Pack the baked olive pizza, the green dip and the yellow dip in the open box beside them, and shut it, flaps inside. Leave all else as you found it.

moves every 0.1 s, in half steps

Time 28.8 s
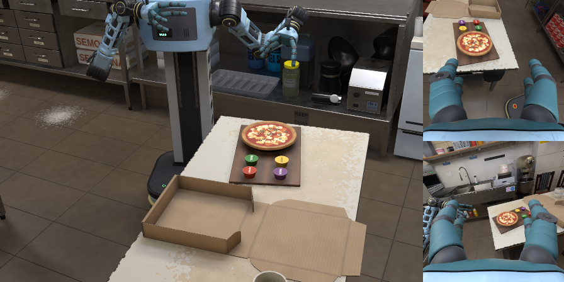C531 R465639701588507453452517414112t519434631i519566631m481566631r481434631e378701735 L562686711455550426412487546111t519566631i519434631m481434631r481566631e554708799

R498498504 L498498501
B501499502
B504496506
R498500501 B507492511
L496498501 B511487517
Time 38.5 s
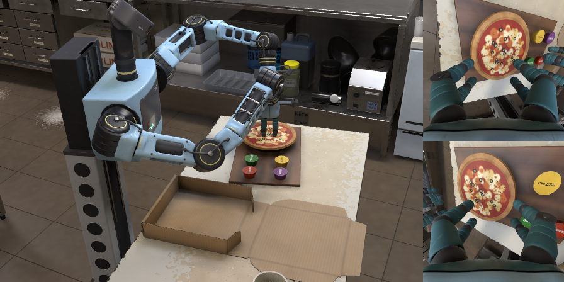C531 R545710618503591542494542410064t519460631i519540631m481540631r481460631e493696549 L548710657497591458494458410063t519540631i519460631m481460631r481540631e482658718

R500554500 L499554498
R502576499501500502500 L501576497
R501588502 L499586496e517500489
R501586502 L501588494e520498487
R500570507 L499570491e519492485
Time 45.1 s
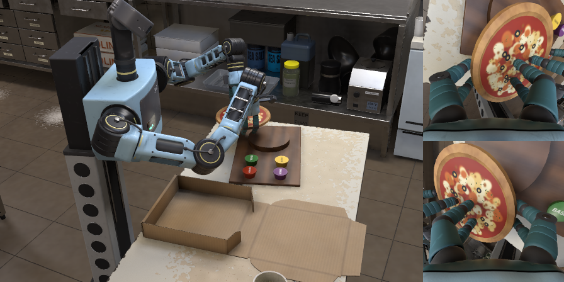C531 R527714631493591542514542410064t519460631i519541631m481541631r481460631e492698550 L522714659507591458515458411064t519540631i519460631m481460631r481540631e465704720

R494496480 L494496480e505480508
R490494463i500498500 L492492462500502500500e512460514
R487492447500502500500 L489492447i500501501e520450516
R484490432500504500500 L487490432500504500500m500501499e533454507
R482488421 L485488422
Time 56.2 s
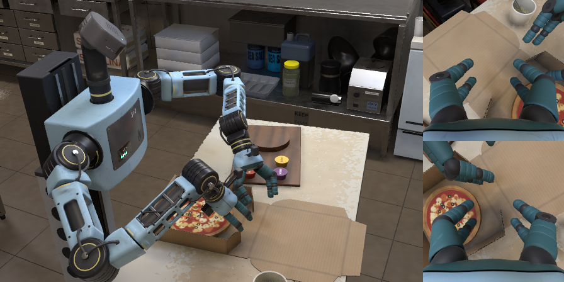C531 R511716508535585540564509424064t519460631i519540632m481540631r481460631e431701452 L530716526528569434408500461064t519540631i519459631m481460631r481540631e510678639

R498504501t500505500i500496500m500495500r500504500 L498508501t500495500i500505500m500505500r500495500
R498510501 L498518501
R497520499t500505500i500496500m500495500r500505500 L498536501t500495500i500505500m500505500r500495500
R498528501i500497500m500497500 L500552500t500497500i500505500m500505500r500495500
R498534501t500509499i500486498m500486498r500514498 L500568500t500490499i500516498m500516498r500485498
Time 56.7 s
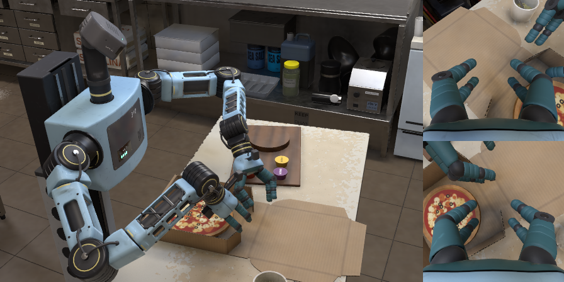C531 R511719508535585540564510424054t519466631i519536632m481535631r481464631e430702452 L530721526528569434408500461053t519535631i519465631m481465631r481534631e510680639

R498536501t500503499i500495499m500495499r500505499 L500572500500502500500t500496499i500506499m500506499r500494499
R497532502t500498500i500501500m500502500r500499500 L498566501t500502500i500497500m500497500r500503500
R494526506m500506501 L499556503i500493501
R490520514497502502500 L498540501
R484518520495504503500 L497526502
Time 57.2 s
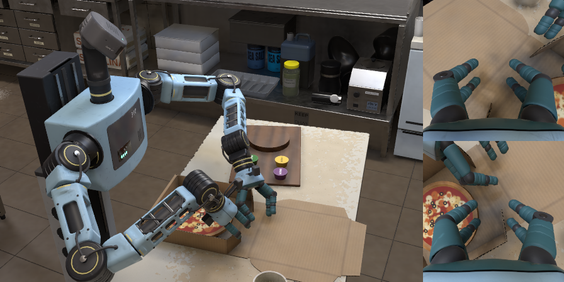C531 R511725508535585540564509424051t519466631i519533631m481533631r481467631e428704452 L530733526528569434408500461050t519534631i519467631m481467631r481533631e509686639

R479516526492512505500 L498514501
R474514529489520509500
R469514525489528512500
R467514519488536515500 Lr500501500
R469512511488538515500m500499500
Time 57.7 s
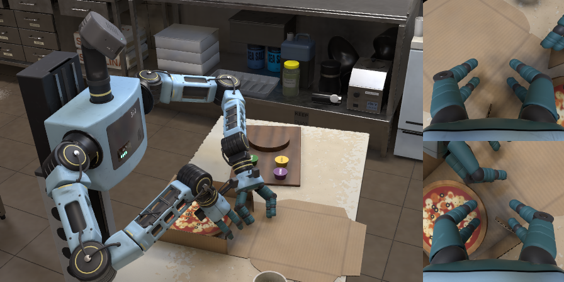C531 R506728513534589529553508415052t519466631i519534631m481536631r481467631e430705453 L530734526528569433408500461051t519534631i519466631m481466631r481533631e509687639

R472510504490538514500m500498500 Lr500502500
R477506501493530512500
R482504498494522509500m500498500
R489502498496514505500
Lm500499501
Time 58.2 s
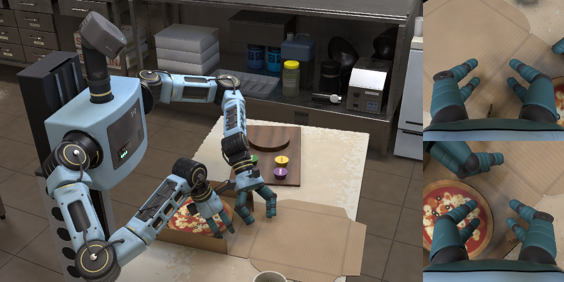C531 R502730513532593518535506406052t519466631i519534631m481532631r481467631e432705454 L530734526528569433408500461051t519534631i519466631m481467631r481534631e509687639

Lm500498501r500501501
Rm500503500
R502494499502500499500 L497504502
R507486500505500497500m500504500 L498500501m500497501
R517466501508498490500 L497488502
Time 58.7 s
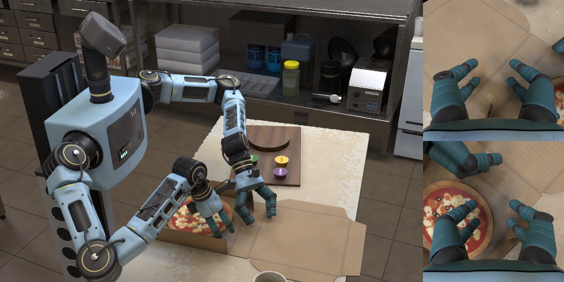C531 R502729513532593518534506406052t519466631i519534631m481533631r481467631e433705455 L530734526528569433408500461051t519534631i519466631m481467631r481534631e509687639

R531450504510496482500m500504500 L496472505501500502500m500497500
R545444504511494473500 L493456514505504504500m500498500
R560450504513492465500m500501500 L489448527510508508500m500500499r500500499
R572470503513490461500m500499500 L482454543516516513500m500501499
R579492504512486456500 L477464556519520518500
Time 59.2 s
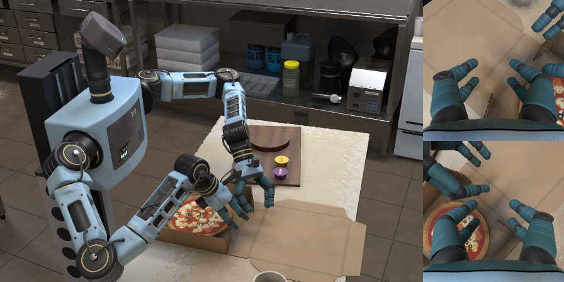C531 R513720514548584527540506408052t519466631i519534631m481535631r481467631e433705455 L528727531522574436406498466051t519534631i519466631m481465631r481534631e509682641

R576518503509484458500 L473478561523524521500m500501500
R569536503505486461500 L472488559523524521500
R549552502504490469500 L474496544520522516500
R532562501503492479500e476524506 L481500529517518511500
R517562501501496487500e479520504 L484504513512512507500
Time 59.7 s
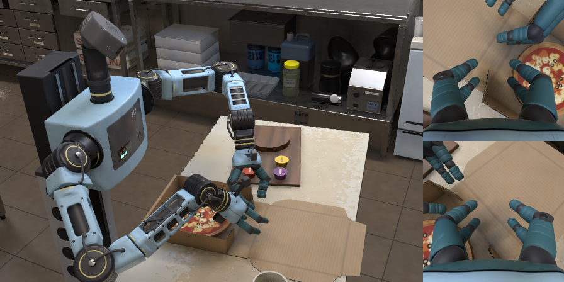C531 R525728515562571534548501412052t519466631i519534631m481535631r481467631e430710456 L524725540505583445403492478051t519534631i519466631m481466631r481534631e508678646

R507556500 L486506504509506503500
R500542500 L482508498508502502500e506494487
R498528501 L475508495508496502500e506492484
R498516501 L467510493510490501500e509486480
L458512494513482501500e509488477
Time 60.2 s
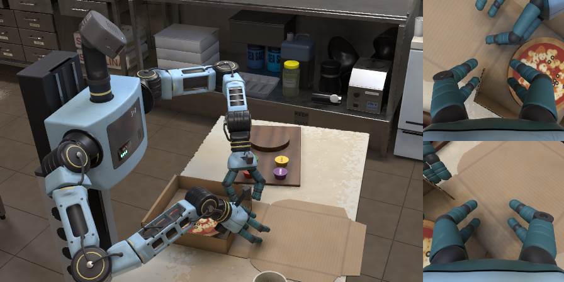C531 R526734515563569535548500412052t519466631i519534631m481535631r481467631e427712457 L519727540504586450403491477051t519534631i519466631m481466631r481534631e509676644

Rr500499500 L458514499517472503500
R500506500500500500500 L463512505519464504500
L469512511519462504500
L474510515517462503500m500502500
L481508515512468504500
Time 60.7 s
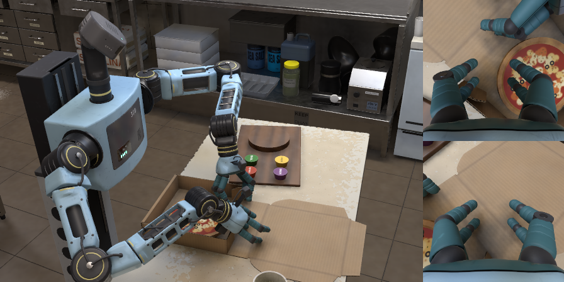C531 R526734514563569535548500412052t519466631i519534631m481534631r481466631e427712457 L513730541512592463411493454051t519534631i519466631m481466631r481534631e511674639

Rr500499501 L488506515509476503500m500502500
L493504512507486503500
hold
Lm500497500
Lm500496500
R498506501r500501500 Lm500495500
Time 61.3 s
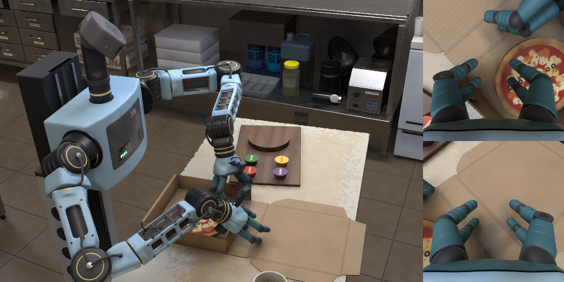C531 R526734514563569535548500412052t519466631i519534631m481533631r481464631e427712457 L512730542514593467415495447051t519534631i519466631m481469631r481534631e511673637

L501502504
R498504501t500498500i500502500m500504501r500499500 L501498502t500502500i500498500m500492500r500502500
Rm500505501 L503492501496500501500m500491500
R498492501m500506501 L507480496494500499500i500498500m500490500
R498476501 L509464492491502497500m500490500
R499452503m500506500 L512448490488502496500
R498426508500498500500m500501500 L512436492484502494500
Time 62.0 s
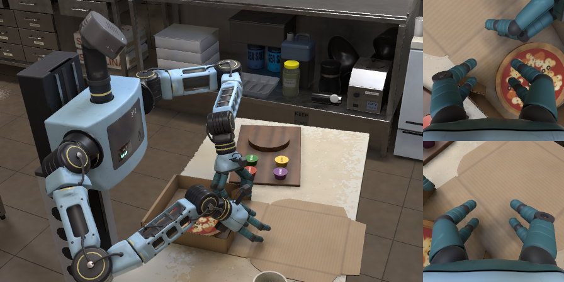C531 R526732514563569535548500412055t519464631i519535631m481538632r481464631e428711457 L513726541515592464415493448055t519536631i519464631m481460631r481536631e511672637

R497414521502496499500m500498500 L517434508483502492500m500499500
R497416540502492499500 L525440531482502490500m500504500
R498432566503488498500 L538454561482502490500m500505500
R500452591504482495500 L549466590481502489500
R500470613506478494500m500499499 L558476610481502486500
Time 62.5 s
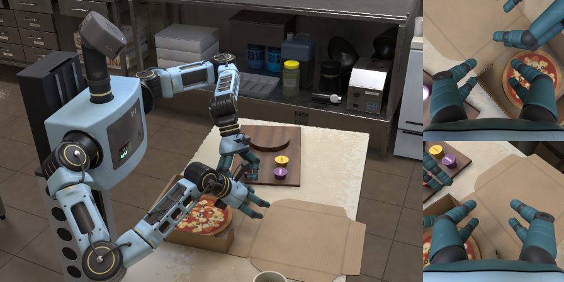C531 R526717523562568539553501415055t519464631i519536631m481537632r481464631e436709459 L519715548520586453414492450055t519536631i519464631m481462631r481536631e506671650

R500480624506476494500 L562482624481502486500
R499484627506476494500e558510553 L564484628483502485500
R499486627506476494500e558506555 L564486630484502487500
R499486627507474493500e555504559 L565486629483502485500
R498486628507474493500e553504563 L565486629481502486500
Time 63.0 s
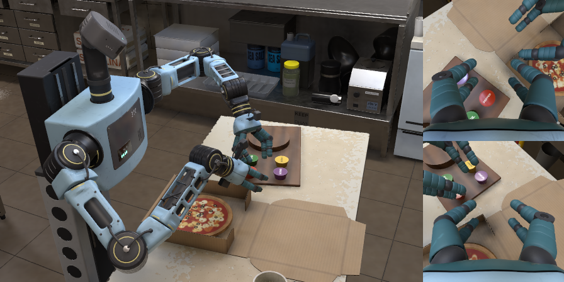C531 R526714548557564551566501425055t519464631i519536631m481536631r481464631e447711469 L532711572526577442412494452055t519536631i519464631m481463631r481536631e487673674

R498486628507474493500 L565486629481502486500
R498488628507474493500 L566484631481502486500
R499486627507476493500 L565484629483502485500
R499486627507476493500 L565484629483502485500
R498488625507476493500 L564484628483502485500
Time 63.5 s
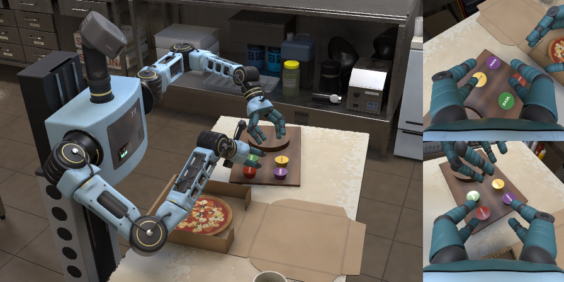C531 R527712574550560563578501438055t519464631i519536631m481536631r481464631e457711484 L546708598532566432411496455055t519536631i519464631m481463631r481536631e470672685

R499492623507476493500 L563484626483502485500
R498500611507478493500 L557486613484502487500
R499512594506482494500e519494559 L548488595487502487500
R497522569504486495500 L535490568491502489500e501508502
R499526542 L521492543
